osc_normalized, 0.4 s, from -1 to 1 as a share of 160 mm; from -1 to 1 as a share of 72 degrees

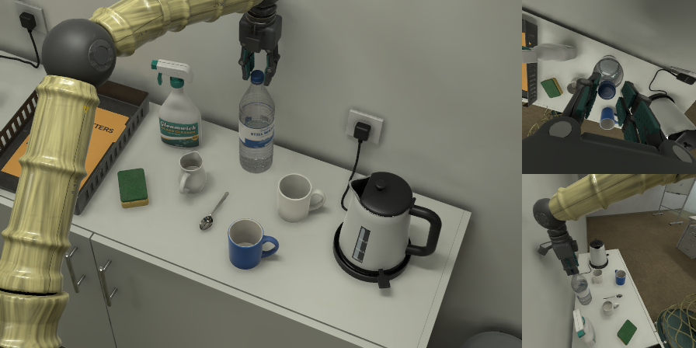R 934 -172 317, 0 0 -100, 17 -99 0, 38. Camera -217 -790 1553, 56 29 -77, 49 -87 3

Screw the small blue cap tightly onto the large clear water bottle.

[0.000, 0.000, 0.000, 0.000, 0.000, 0.000, 0.31]
